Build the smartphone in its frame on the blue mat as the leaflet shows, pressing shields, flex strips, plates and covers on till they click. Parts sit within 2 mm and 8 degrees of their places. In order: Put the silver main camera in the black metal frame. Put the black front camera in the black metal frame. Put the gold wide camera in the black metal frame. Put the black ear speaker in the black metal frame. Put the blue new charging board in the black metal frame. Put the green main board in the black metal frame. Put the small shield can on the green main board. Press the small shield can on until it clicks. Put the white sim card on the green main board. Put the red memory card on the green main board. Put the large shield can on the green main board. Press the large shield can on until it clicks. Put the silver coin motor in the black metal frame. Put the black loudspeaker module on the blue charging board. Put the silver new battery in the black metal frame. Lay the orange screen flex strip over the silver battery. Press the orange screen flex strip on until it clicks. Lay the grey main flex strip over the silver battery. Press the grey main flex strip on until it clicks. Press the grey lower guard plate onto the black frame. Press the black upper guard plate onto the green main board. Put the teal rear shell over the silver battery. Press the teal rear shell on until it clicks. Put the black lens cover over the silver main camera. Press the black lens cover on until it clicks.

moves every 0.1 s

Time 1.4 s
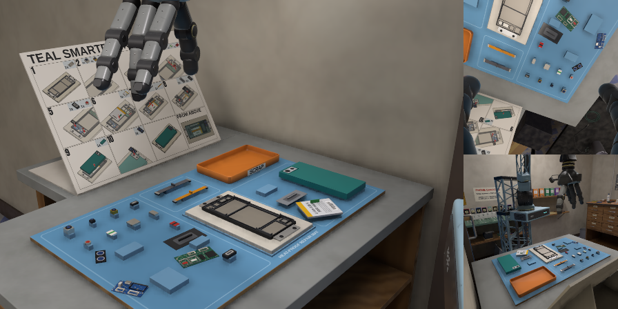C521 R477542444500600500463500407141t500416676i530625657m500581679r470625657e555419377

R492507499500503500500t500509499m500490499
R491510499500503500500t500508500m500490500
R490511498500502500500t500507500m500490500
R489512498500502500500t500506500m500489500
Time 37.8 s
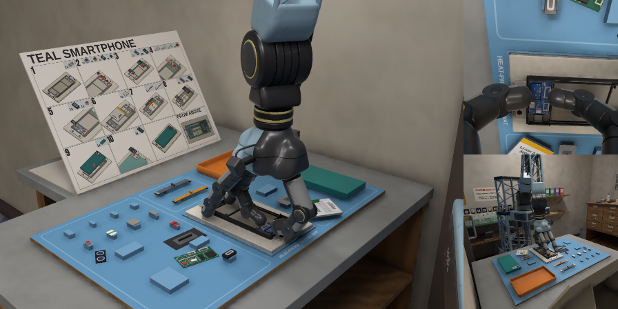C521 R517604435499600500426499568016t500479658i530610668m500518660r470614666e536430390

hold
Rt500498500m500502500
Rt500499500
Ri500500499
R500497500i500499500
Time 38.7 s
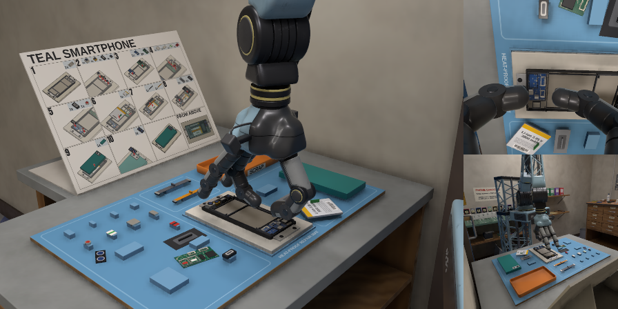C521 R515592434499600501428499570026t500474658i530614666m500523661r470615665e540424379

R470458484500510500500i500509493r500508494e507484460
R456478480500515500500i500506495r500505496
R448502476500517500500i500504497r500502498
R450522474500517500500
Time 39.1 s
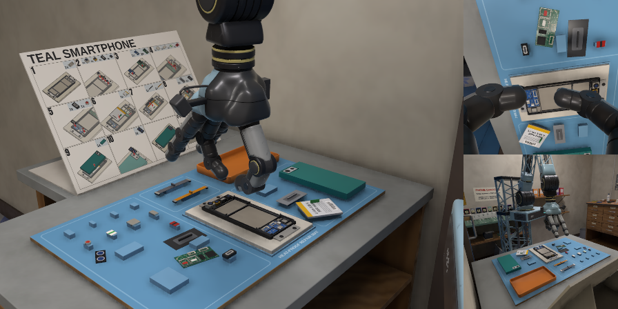C521 R499581426499600502443498582029t500472658i530624658m500525661r470623658e538420367

R463544481500513500500i500501499r500502498
R478559489500508500500
R489559494500504501500e464530536
R495535497i500503497e485518527
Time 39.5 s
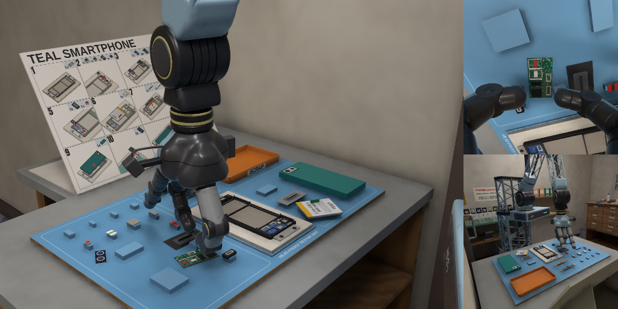C521 R487603421500600502455499589029t500472658i530622660m500525661r470622659e519431375

R499511499e499505512
Re503499503
Rr500503497
R500502500
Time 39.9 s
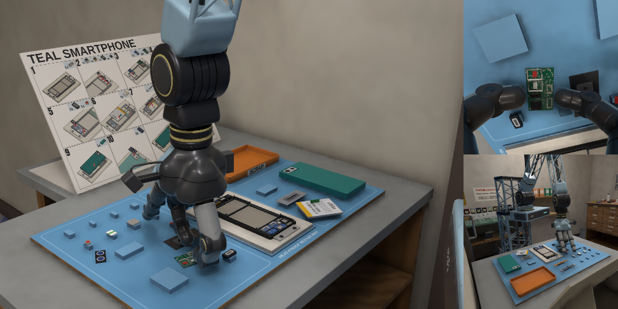C521 R487606420499600502455498589029t500472658i530622659m500525661r470622659e518433378

R501505499
R501507499
R500505500r500504496
R500502501
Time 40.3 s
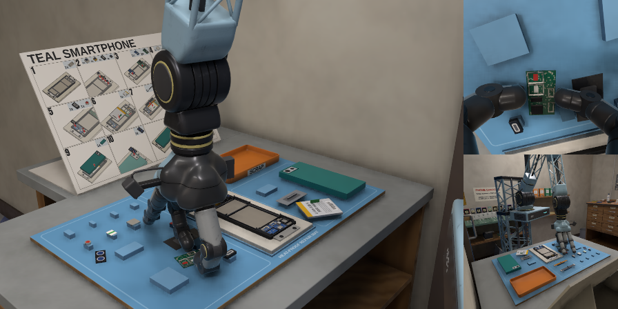C521 R487608420499600502455498589029t500472658i530622659m500525660r470622659e517434379

hold
Rt500503500i500502498m500497500r500503498
Rt500505500m500495500
Rt500505500m500495500
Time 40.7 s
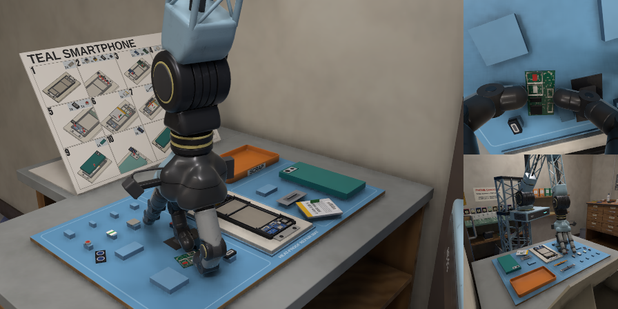C521 R487608420499600502455498589025t500474658i530622660m500522660r470624658e517434380

Rt500504500i500503497m500495500
Rt500499499m500498499
Rt500500499i500501499m500497498r500495504
Ri500499501r500493506
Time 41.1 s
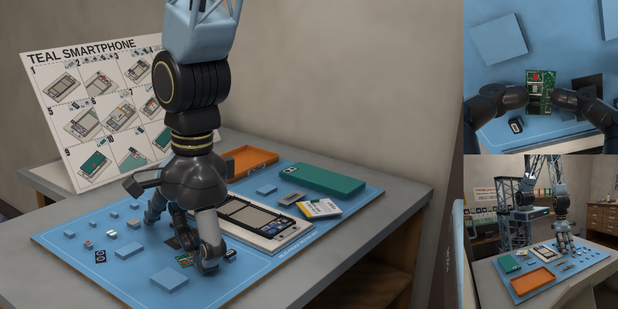C521 R487608420499600502455498589022t500475658i530620661m500520660r470623658e517434380

Rt500502499i500498502m500496499r500493506
Ri500498501r500493505
Ri500498501r500493505
Ri500498501
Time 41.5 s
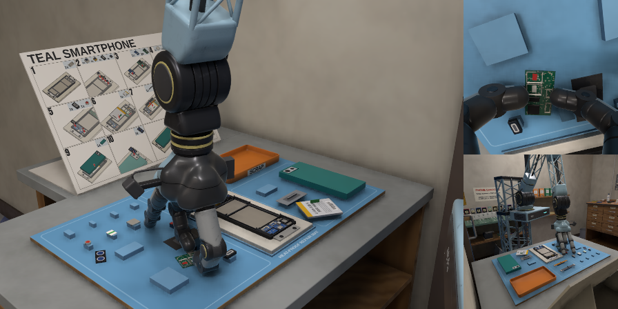C521 R487608420499600502455498589022t500475658i530617663m500520661r470614665e517434380

Ri500495504r500496503
Ri500494504
R500499499
R500496499
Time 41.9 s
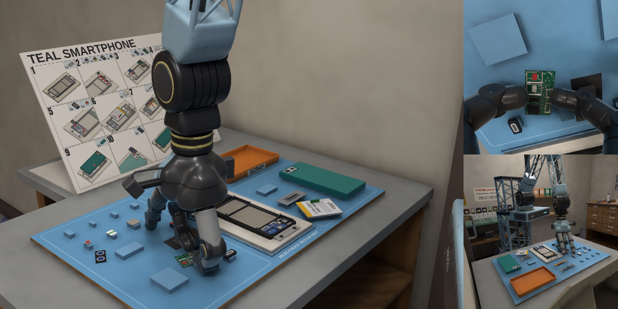C521 R487608420499600502455497589022t500475658i530612667m500520661r470613666e517434379

R501492500500502500500
R501485503500508500500
R502480506500518500500
R504481510499532500500
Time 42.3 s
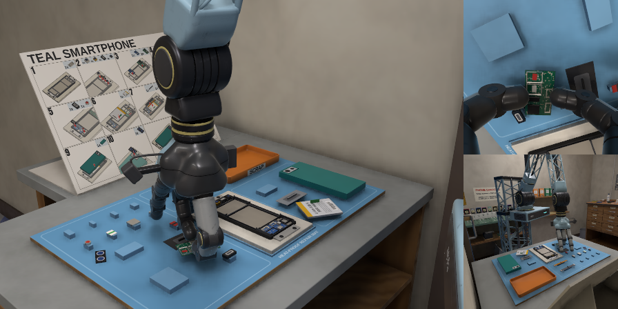C521 R488602421499600503467497594022t500475658i530611667m500520661r470611668e520431375

R506484515499544499500
R508487521499549499500
R509488525499549499500
R511490527499549500500
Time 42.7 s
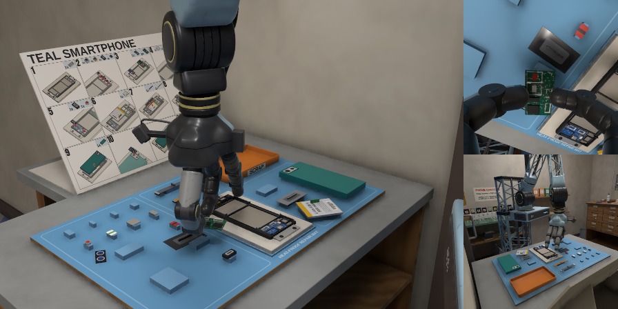C521 R491596429500600501534499594022t500475658i530611667m500520661r470611668e517430370

R511492527500548500500
R510495526500548500500
R510496526500549500500
R511498526500549500500
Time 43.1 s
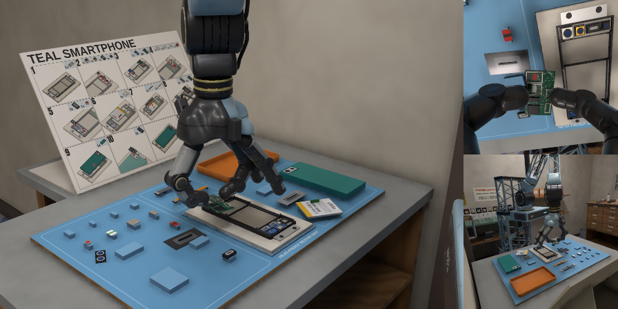C521 R495593439500600500583500556022t500475658i530611667m500520661r470611668e511434370

R512500526500548500500
R511502526500548500500
R510504525500549500500
R508507520501549500500
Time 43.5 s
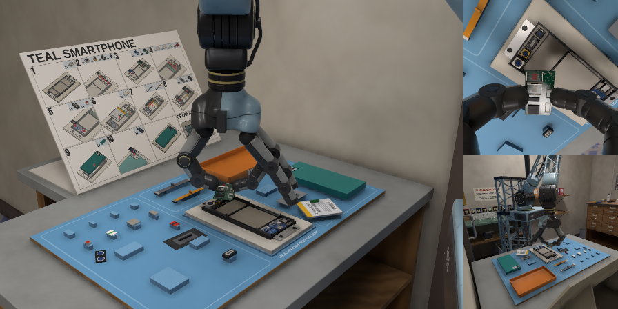C521 R500594451499600499597500478022t500475658i530611667m500520661r470611668e503441372

R507510515501544500500
R504515510501532501500
R503517506501519500500
R502511503500508500500
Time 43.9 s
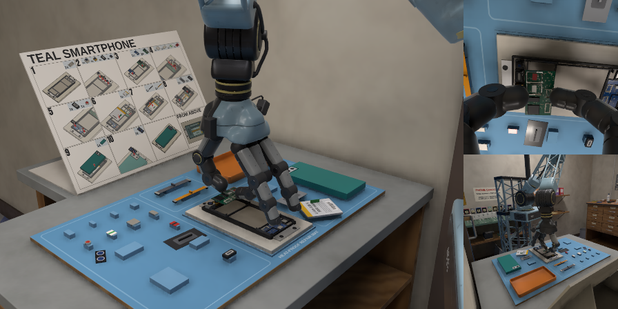C521 R502599456499600501575501434022t500475658i530611667m500520661r470611668e495448374

R500504500500502500500
hold
hold
R500502500
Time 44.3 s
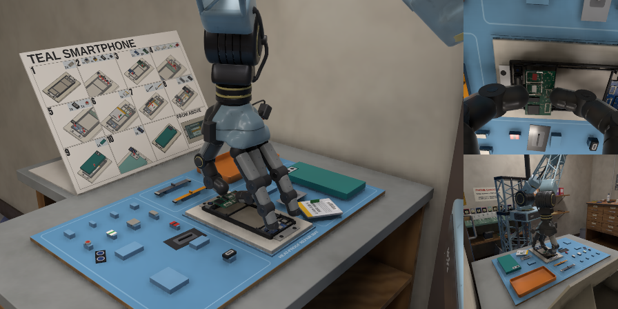C521 R502601456499600501574501432022t500475658i530611667m500520661r470611668e494449375

R501504500501500499500
R500507500
R500509499
hold
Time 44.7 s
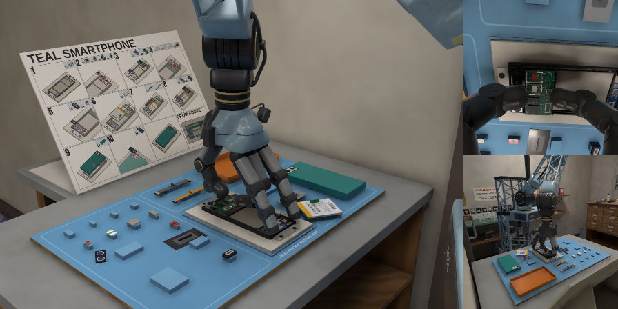C521 R502602456500600501574501432022t500475658i530612667m500520661r470611667e493451375

R500505499
hold
hold
hold
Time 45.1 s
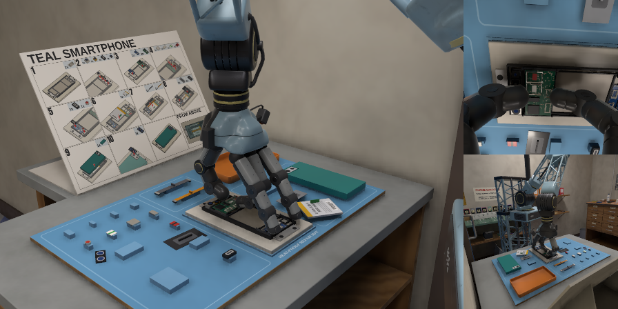C521 R503603456502600500574499433022t500475658i530612666m500520661r470613666e492452375

hold
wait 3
R499502499502500503500
hold
hold
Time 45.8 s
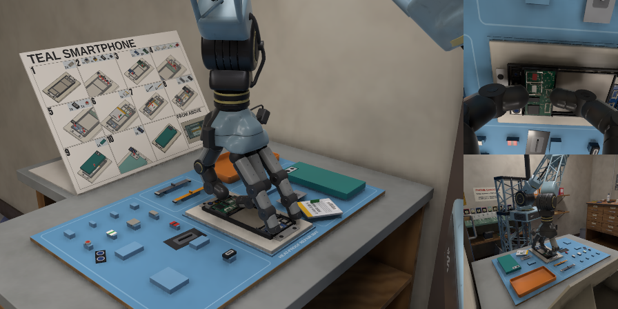C521 R502603456501600500574499433022t500475658i530612666m500520661r470613666e492451375

hold
hold
R500503499502501501500
hold
hold
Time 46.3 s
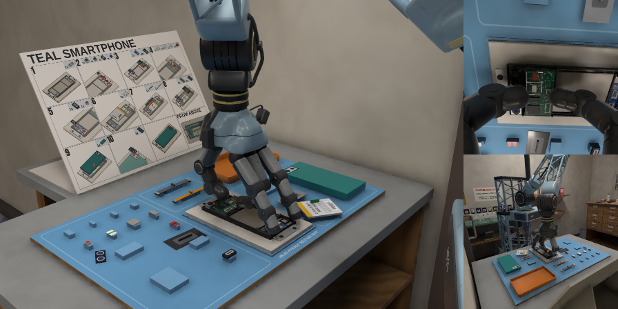C521 R503603456502600500574498433022t500475658i530612666m500520661r470613666e492452375

hold
R500502499502500503500
hold
hold
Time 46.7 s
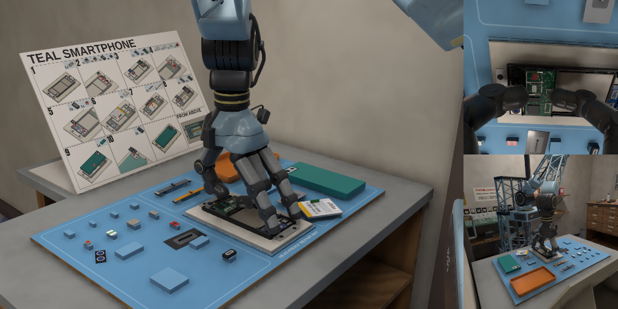C521 R503603456501600500574499433022t500475658i530612666m500520661r470613666e492451375

hold
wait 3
R499501500499501500500
R499499500498501498500
R499499500499500498500
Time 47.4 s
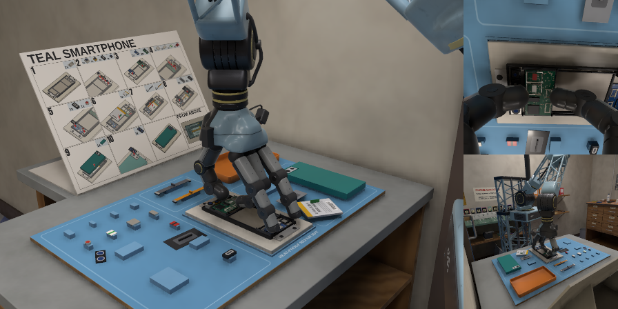C521 R503603456503600498574497433022t500475658i530611667m500520661r470612667e491453375

hold
R501501500
R500502501
hold
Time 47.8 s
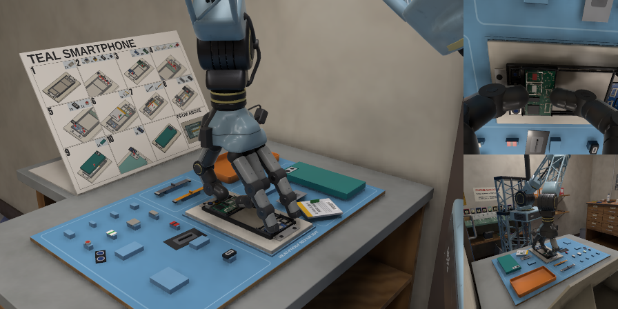C521 R502603456504600497574496433022t500475658i530611667m500520661r470611668e490453375

hold
hold
Rt500501500m500498499
Rt500499500m500499500
Rm500501500
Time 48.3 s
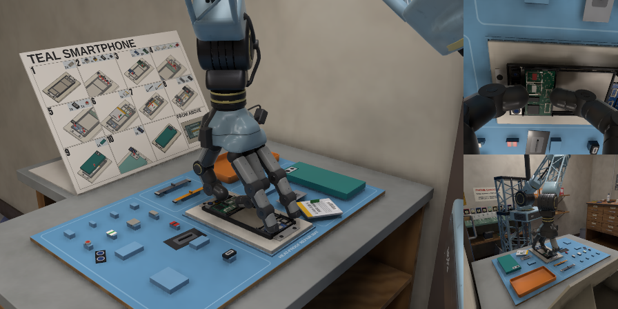C521 R502603456504600497574496433022t500475658i530611667m500520661r470611668e490453375

Rt500499500
Rt500498500m500502500
Rt500499500m500502500
hold
Rt500501500
R500499500
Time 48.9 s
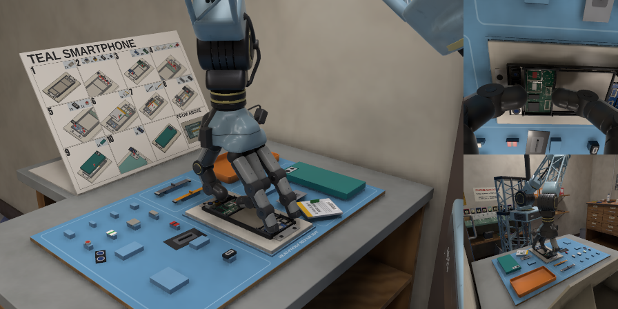C521 R502603456504600497574496433025t500474658i530611667m500522661r470611668e490453375

R500496500
R498494499500497500500t500505499i500514490m500495499r500514489
R495494499500491500500t500506499m500494499
R488495499500480500500t500505500
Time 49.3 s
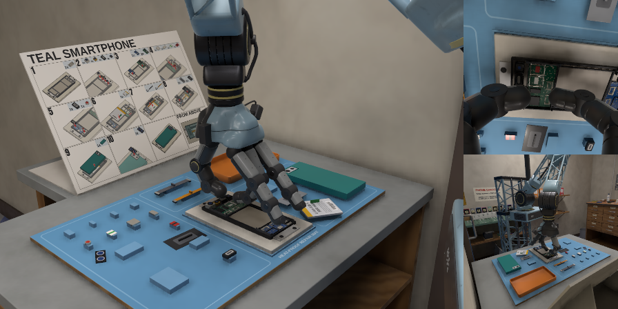C521 R501601456504600498580496440016t500478658i530623659m500518660r470622659e491452374

R479497498500466501500t500504500m500496500
R470499496500457502500t500503500m500497500
R462500496501455502500t500503500
R456501495500455502500t500500499
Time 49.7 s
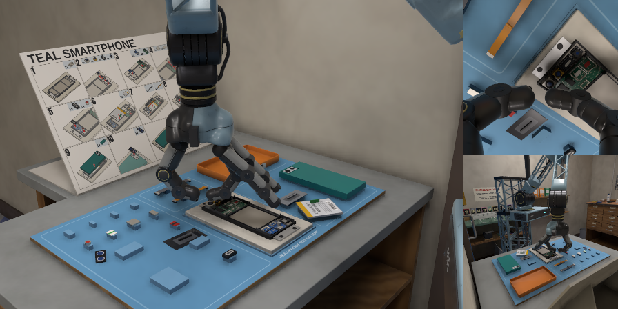C521 R487601455503600500600497497010t500481658i530623659m500515660r470624657e495448374

R454503495500455502500t500501499i500499501m500497499r500495504
R458504496500455502500t500502500i500502498m500499500r500501500
R465504496499455502500t500501500i500501499m500498499r500499501
R475504498499461502500t500502500i500502498m500501500r500502498
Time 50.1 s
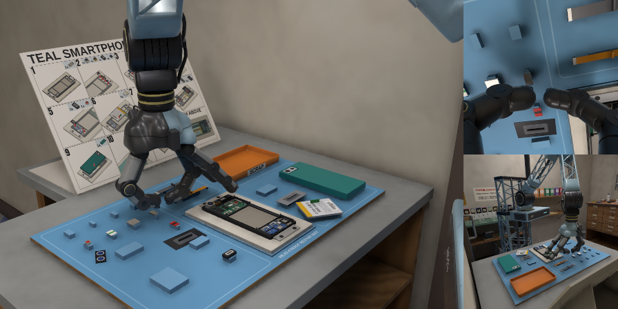C521 R471602453501600500580499560007t500482658i530622659m500513659r470623658e496449377

R485506499499473501500i500503497r500501499
R492505499500486501500
R496502499500495501500
R500500500
